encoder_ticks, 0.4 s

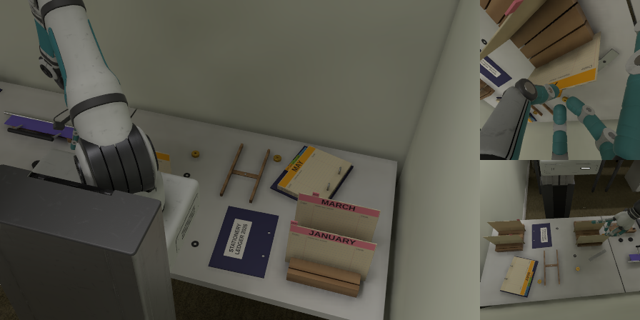R joints -43 47 101 -27 50 62, 466 259 183, 6 -42 -91, 100 4 5, 16, tips 0 -16 146, 112 -36 130, 10 13 147, -10 13 147, -113 -36 130. Torso joints 836. Base. Camera -487 -351 1135, 70 18 -69, 27 -96 2
1561,2584,3198,1745,2615,2753,16,0,-16,146,112,-36,130,10,13,147,-10,13,147,-113,-36,130,836,0,0,2048

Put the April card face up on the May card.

1563,2620,3186,1734,2593,2766,16,0,-16,146,112,-36,130,10,14,147,-10,14,147,-112,-36,130,836,0,0,2048
